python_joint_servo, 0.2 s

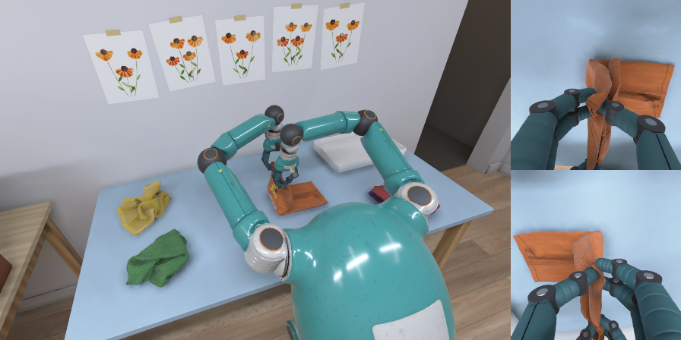R joints 140 39 -71 106 104 -94 10, 409 54 172, 16 3 -99, 0 100 4, 0, tips 0 -5 142, 12 7 144, -12 4 144. L joints 135 49 -76 86 -73 100 -22, 528 50 170, 0 3 -100, -1 -100 -3, 0, tips 0 7 142, 12 -8 145, -12 -8 145. Torso joints 321. Base. Camera -324 360 843, 77 -21 -60, -30 -95 -6
right.servo_j([2.438, 0.680, -1.237, 1.855, 1.815, -1.639, 0.174])
right.gripper.move(0.000)
right.move_thumb(0.000, -0.005, 0.142)
right.move_index(0.012, 0.007, 0.144)
right.move_middle(-0.012, 0.004, 0.144)
left.servo_j([2.356, 0.850, -1.319, 1.507, -1.276, 1.745, -0.378])
left.gripper.move(0.000)
left.move_thumb(0.000, 0.007, 0.142)
left.move_index(0.012, -0.008, 0.145)
left.move_middle(-0.012, -0.008, 0.145)
torso.move(0.321)
base.move(0.000, 0.000, 0.000)

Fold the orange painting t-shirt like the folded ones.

right.servo_j([2.400, 0.729, -1.235, 1.954, 1.791, -1.604, 0.216])
right.move_thumb(0.000, 0.018, 0.126)
right.move_index(0.012, -0.013, 0.134)
right.move_middle(-0.012, -0.013, 0.134)
left.servo_j([2.346, 0.811, -1.333, 1.527, -1.293, 1.728, -0.331])
left.move_thumb(0.000, -0.018, 0.126)
left.move_index(0.012, 0.014, 0.133)
left.move_middle(-0.012, 0.012, 0.134)
